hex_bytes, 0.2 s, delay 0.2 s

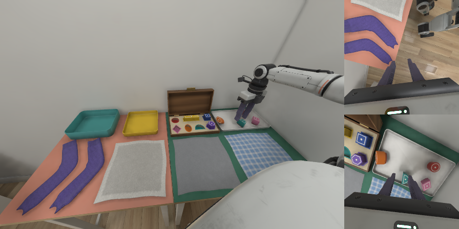R 392 429 496, -1 100 0, 93 1 37, 45. L -427 339 44, 0 100 0, 52 0 -86, 44. Base. Head -31 39. Camera 1274, 0 64 77, 100 0 0

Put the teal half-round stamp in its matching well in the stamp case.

7FC80D800800800800A51800800800800800800A7C800800800800800
